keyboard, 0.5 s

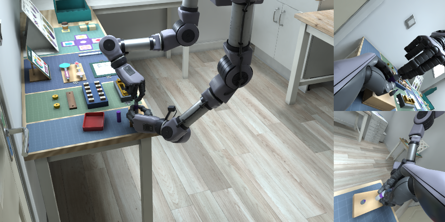R -117 734 1273, 0 100 -1, 84 -1 -54, 4, tips 15 38 124, 21 57 125, 5 57 125, -12 42 56, -27 39 52. L -116 779 1266, -34 0 94, 94 0 34, 10, tips 15 -34 124, 21 -59 125, 5 -59 125, -12 -43 55, -28 -40 51. Base. Camera 854, 0 53 85, 100 -1 0

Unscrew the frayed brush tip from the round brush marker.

R> d1 s1 e5 z3 thumb -1 -13 4 index 1 7 2 middle 0 8 3 L> x10
